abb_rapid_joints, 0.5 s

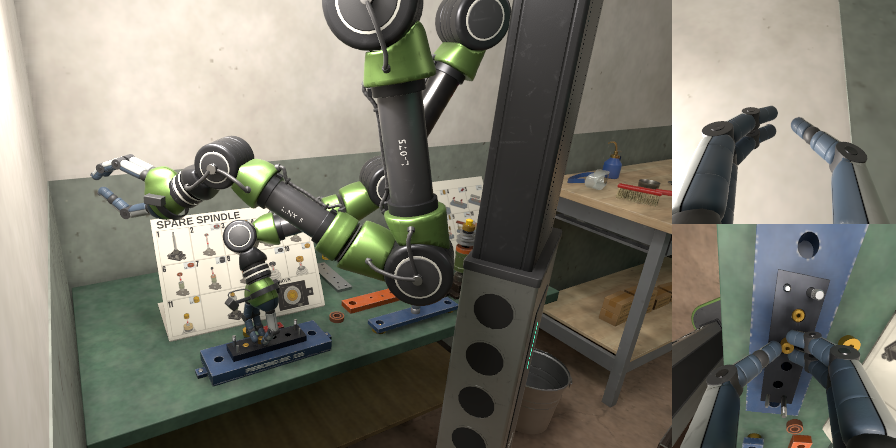R joints -42 19 57 32 -98 55, 368 118 841, 1 -1 -100, 97 -25 1, 5, tips 0 -11 145, 12 11 147, -12 11 147. L joints 17 -21 139 0 -66 0, 510 355 1236, 95 29 5, 4 1 -100, 15, tips 0 16 145, 12 -15 146, -12 -16 146. Torso joints 790. Base. Camera -227 832 1489, 47 -81 -37, -86 -51 4
T_ROB_R: MoveAbsJ [-42.4,18.7,56.5,32.1,-98.0,54.7], vmax, fine, tool0;
T_ROB_R: g_MoveTo 5.3;
T_ROB_R: Set_thumb [0.0,-11.2,144.8];
T_ROB_R: Set_index [11.5,11.3,146.6];
T_ROB_R: Set_middle [-11.5,11.2,146.6];
T_ROB_L: MoveAbsJ [17.5,-20.6,139.0,0.4,-65.7,-0.2], vmax, fine, tool0;
T_ROB_L: g_MoveTo 14.9;
T_ROB_L: Set_thumb [0.0,16.5,145.3];
T_ROB_L: Set_index [11.5,-15.5,146.4];
T_ROB_L: Set_middle [-11.5,-15.5,146.4];
Set_torso [789.9];
Set_base [0.0,0.0,0.0];

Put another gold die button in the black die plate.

T_ROB_R: MoveAbsJ [-42.5,18.7,56.6,32.1,-98.1,54.8], vmax, fine, tool0;
T_ROB_R: g_MoveTo 16.2;
T_ROB_R: Set_thumb [0.0,-17.2,145.0];
T_ROB_R: Set_index [11.5,17.1,146.7];
T_ROB_R: Set_middle [-11.5,17.2,146.8];
T_ROB_L: g_MoveTo 15.0;
T_ROB_L: Set_thumb [0.0,16.4,145.2];
T_ROB_L: Set_index [11.5,-15.8,146.2];
T_ROB_L: Set_middle [-11.5,-15.8,146.0];
Set_base [0.2,0.0,0.0];
